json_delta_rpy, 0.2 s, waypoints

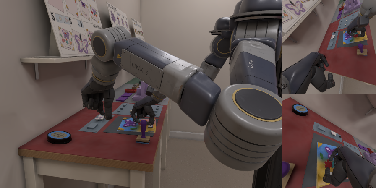R 402 -23 837, 0 0 -100, 91 -41 0, 15, tips 17 26 107, 17 66 108, 7 45 62, -11 42 56, -22 41 51. L 467 234 948, 0 0 -100, -65 76 0, 12, tips 18 -28 107, 17 -67 108, 6 -43 74, -10 -40 66, -22 -39 59. Base. Camera 255 761 1144, 19 -96 -22, -98 -20 1

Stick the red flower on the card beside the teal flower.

{"right": {"position": {"x": 0.2, "y": 0.0, "z": -6.0}, "rotation": {"roll": -0.1, "pitch": 0.1, "yaw": 0.7}, "grip": 0.00, "thumb": {"thumb_x": -0.4, "thumb_y": 3.9, "thumb_z": -2.1}, "index": {"index_x": 1.1, "index_y": -5.7, "index_z": -2.5}, "middle": {"middle_x": 0.0, "middle_y": 0.0, "middle_z": -0.1}, "ring": {"ring_x": -0.2, "ring_y": 0.2, "ring_z": -0.2}, "little": {"little_x": 0.4, "little_y": 0.0, "little_z": -0.1}}, "left": {"position": {"x": -0.3, "y": 0.2, "z": 0.1}, "thumb": {"thumb_x": 0.0, "thumb_y": -0.1, "thumb_z": 0.0}, "index": {"index_x": -0.1, "index_y": 0.0, "index_z": -0.1}, "middle": {"middle_x": 0.0, "middle_y": 0.0, "middle_z": 0.1}, "ring": {"ring_x": -0.1, "ring_y": 0.1, "ring_z": -0.1}, "little": {"little_x": 0.2, "little_y": 0.1, "little_z": -0.1}}, "base": {"forward": 0.1, "left": 0.0, "turn_left": 0.0}}
